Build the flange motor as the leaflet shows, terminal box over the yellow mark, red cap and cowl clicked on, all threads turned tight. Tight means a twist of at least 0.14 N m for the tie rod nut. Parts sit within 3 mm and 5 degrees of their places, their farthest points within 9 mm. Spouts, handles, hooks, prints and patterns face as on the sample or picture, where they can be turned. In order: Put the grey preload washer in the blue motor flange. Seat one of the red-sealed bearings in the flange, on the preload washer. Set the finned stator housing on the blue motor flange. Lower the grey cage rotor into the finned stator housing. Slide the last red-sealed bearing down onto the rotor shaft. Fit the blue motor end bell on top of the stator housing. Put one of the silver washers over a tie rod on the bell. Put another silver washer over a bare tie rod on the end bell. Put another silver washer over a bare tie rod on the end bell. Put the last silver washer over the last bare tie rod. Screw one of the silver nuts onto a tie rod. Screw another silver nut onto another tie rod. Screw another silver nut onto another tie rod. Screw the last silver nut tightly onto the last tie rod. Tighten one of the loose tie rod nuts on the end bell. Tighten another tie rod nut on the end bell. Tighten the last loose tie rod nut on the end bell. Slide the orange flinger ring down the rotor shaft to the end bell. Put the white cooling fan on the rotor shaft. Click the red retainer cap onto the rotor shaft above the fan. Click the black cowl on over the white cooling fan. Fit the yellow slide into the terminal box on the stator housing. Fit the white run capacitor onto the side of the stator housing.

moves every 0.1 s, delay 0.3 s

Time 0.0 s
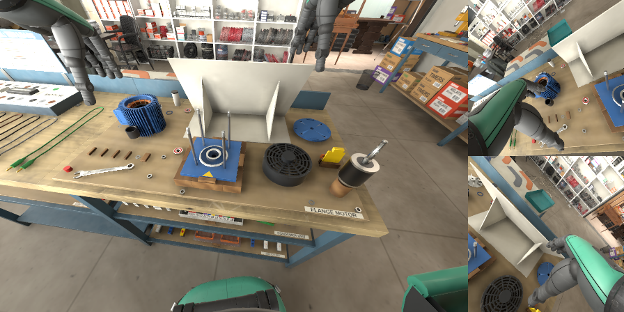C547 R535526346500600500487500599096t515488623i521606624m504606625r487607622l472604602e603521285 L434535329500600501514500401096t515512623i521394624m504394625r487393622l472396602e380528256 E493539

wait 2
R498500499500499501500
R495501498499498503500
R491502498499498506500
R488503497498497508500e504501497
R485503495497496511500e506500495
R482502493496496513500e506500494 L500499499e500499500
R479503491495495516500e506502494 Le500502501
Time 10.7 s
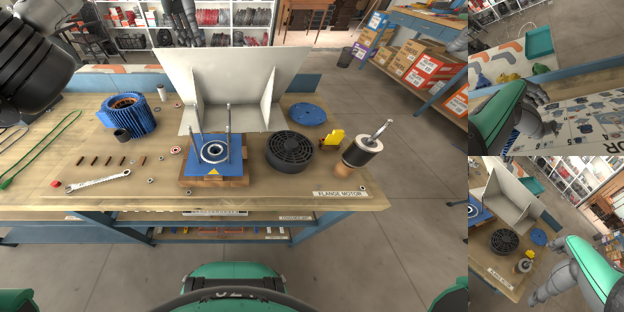C551 R577519301500600500482500598096t515488623i521606624m504606625r487607622l472604602e626528232 L470539389530595486528478407040t515480624i521426626m504425625r488425622l473423609e433519299 E500543

L498498496
L495494492501501501500
L489489485502503502500
L485484478502504502500
L480479470502505502500
L476476465502507503500e460497485
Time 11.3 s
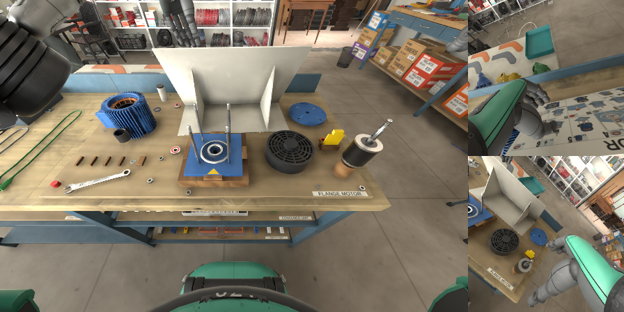C551 R577519301500600500482500598096t515488623i521606624m504606625r487607622l472604602e626528232 L469538388529595487528479406040t515481624i521426626m504425625r488425622l473423609e430519299 E500543

L474476462502508504500
L474476461502508504500
L474480461502508504500
L475484463502507504500
L474488461502507503500
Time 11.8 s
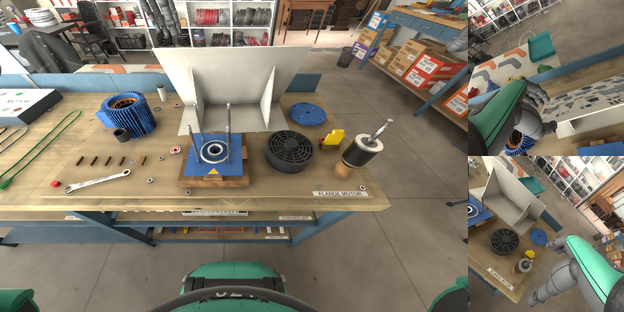C551 R577519301500600500482500598096t515488623i521606624m504606625r487607622l472604602e626528232 L457526371522597489518485403040t515481624i521426626m504425625r488425622l473423609e407519291 E500543

L471491458502507503500
L470497456502507503500e465507469
L470503457502507504500e466507465
L472508459501507504500
L474511462501507503500
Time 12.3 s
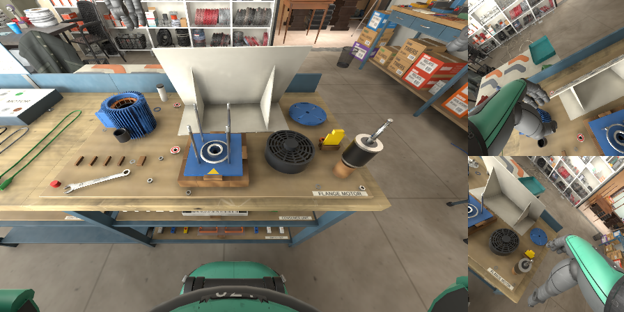C551 R577519301500600500482500598096t515488623i521606624m504606625r487607622l472604602e626528232 L445520352515599492508491401040t515481624i521426626m504425625r488425622l473423609e393521281 E500543

L475515462502507503500
L474518461502508504500
L473521460502508504500
L474522462502507503500
L478520467502506503500
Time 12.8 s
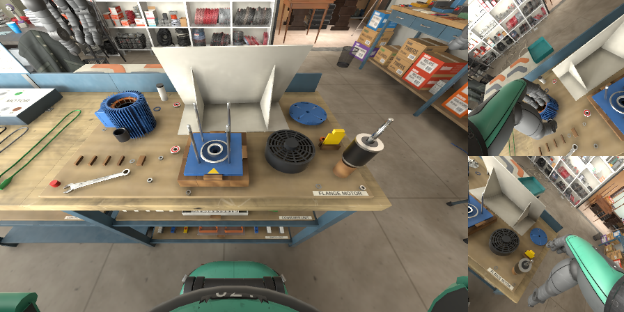C551 R577519301500600500482500598096t515488623i521606624m504606625r487607622l472604602e626528232 L429525329507600496495496400040t515481624i521426626m504425625r488425622l473423609e374528255 E500543

L483516474502505502500
L488511482501503501500
L493507489500502501500
L496503495
L499501499
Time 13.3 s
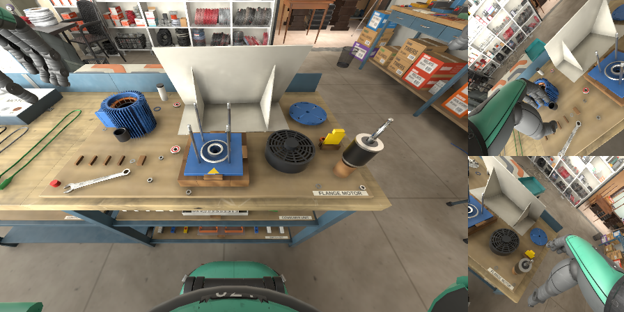C551 R577519301500600500482500598096t515488623i521606624m504606625r487607622l472604602e626528233 L417535312501600500484501401040t515481624i521426626m504425625r488425622l473423609e369529227 E500543

hold
hold
hold
B500503500
B500509500
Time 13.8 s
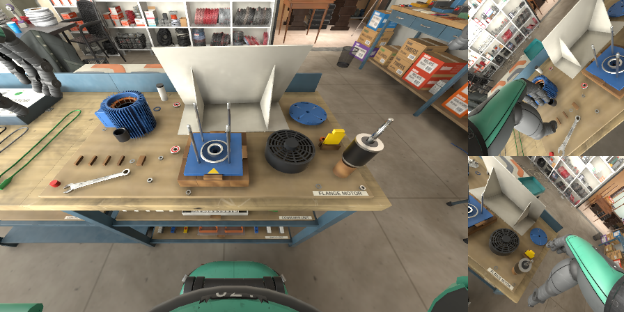C551 R577519301500600500482500598096t515488623i521606624m504606625r487607622l472604602e626528232 L416536310500600500483500402040t515481624i521426626m504425625r488425622l473423609e369529225 E500543

B500517500
B500524500
B501530500
B501536500
B500541501
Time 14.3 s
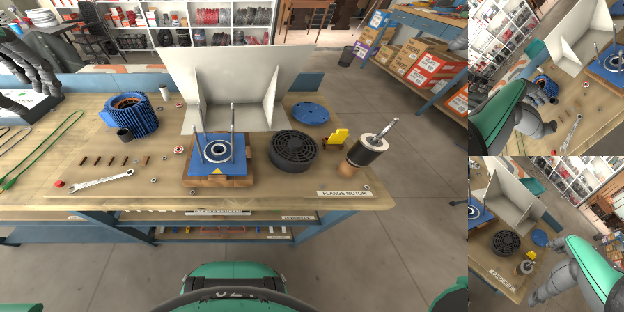C551 R577519300500600500482500598096t515488623i521606624m504606625r487607622l472604602e626528232 L416536310500600500483500402040t515481624i521426626m504425625r488425622l473423609e369529225 E500543

B500546501
B501551500
B501555500
B500558501
B500560501
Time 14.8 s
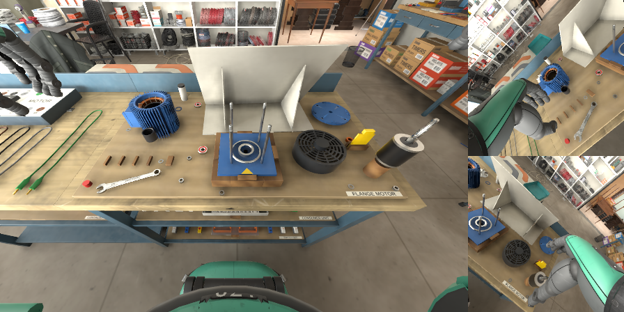C551 R577519301500600500482500598096t515488623i521606624m504606625r487607622l472604602e628528232 L416536310500600500483500402040t515481624i521426626m504425625r488425622l473423609e371529225 E500543

B501561500
B501562500
B501562501
B501561501
B501560500
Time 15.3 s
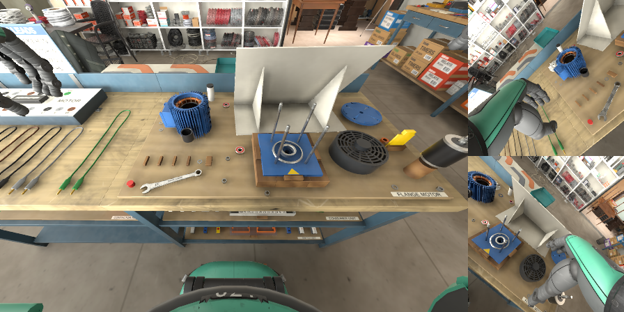C551 R577519301500600500482500598096t515488623i521606624m504606625r487607622l472604602e626528233 L416536310500600500483500402040t515481624i521426626m504425625r488425622l473423609e369529225 E500543

B500558500
B500555500
B501550501
B501546500
B501541500
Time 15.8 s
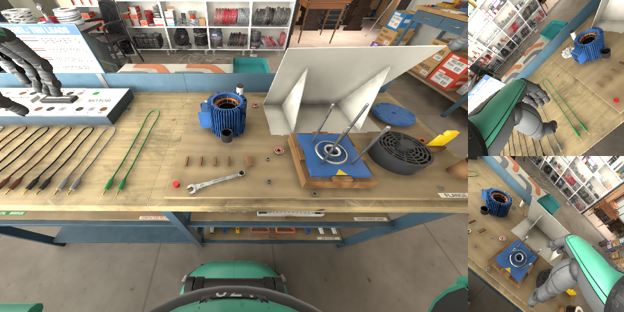C551 R577519301500600500482500598096t515488623i521606624m504606625r487607622l472604602e629528232 L416537310500600500483500402040t515481624i521426626m504425625r488425622l473423609e372529225 E500543

B500536500
B500529501
B500523500
B500516500
B500510500
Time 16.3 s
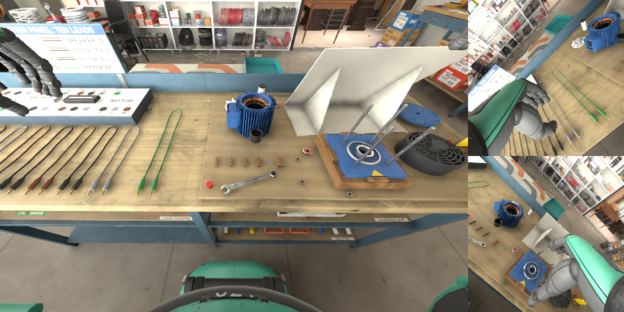C551 R577519301500600500482500598096t515488623i521606624m504606625r487607622l472604602e628528232 L416537310500600500483500402040t515481624i521426626m504425625r488425622l473423609e371529225 E500543

hold
hold
hold
hold
hold
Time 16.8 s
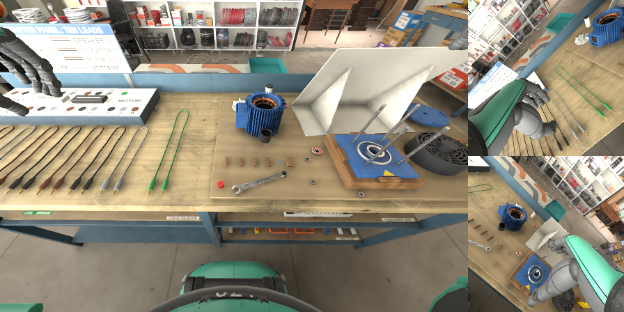C551 R577519301500600500482500598096t515488623i521606624m504606625r487607622l472604602e626528232 L416536310500600500483500402040t515481624i521426626m504425625r488425622l473423609e369529225 E500543

hold
hold
hold
hold
E486500
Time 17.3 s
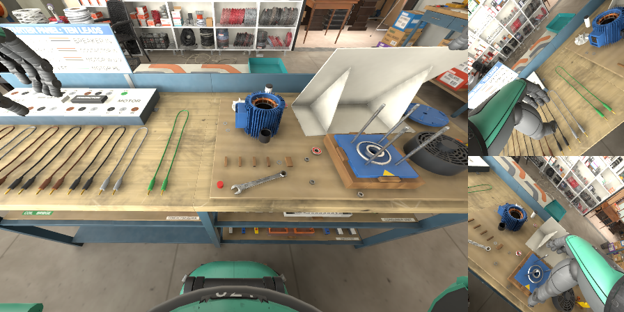C551 R577519301500600500482500598096t515488623i521606624m504606625r487607622l472604602e626528232 L416536310500600500483500402040t515481624i521426626m504425625r488425622l473423609e369529225 E500543

E459500
E429500
E412500
E416500
E442500
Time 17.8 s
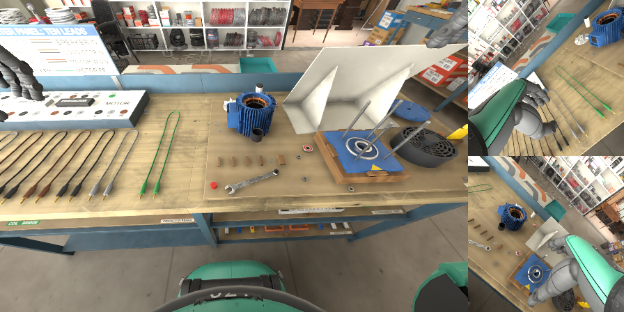C551 R568519310500600500470500595096t515488623i521606624m504606625r487607622l472604602e624528249 L406536299500600500495500400040t515481624i521426626m504425625r488425622l473423609e371529209 E493543

hold
hold
hold
hold
hold
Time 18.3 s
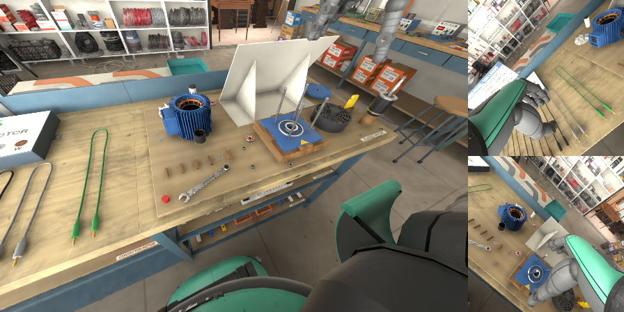C550 R542519327500600500443500582096t515488623i521606624m504606625r487607622l472604602e613529285 L390537269500600500525500403040t515481624i521426626m504425625r488425622l473423609e383530173 E476543

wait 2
Ri499500500m500495500r500499500
Ri497500500m500471496r500482501l500495503
Ri496500500m501447477r501452490l503467506
Ri496500500m502449460r502438461l507440489
Ri497500500m502471456r502458450l507444459
Rm501490473r501485463l502473455
Rr501499482l501495474
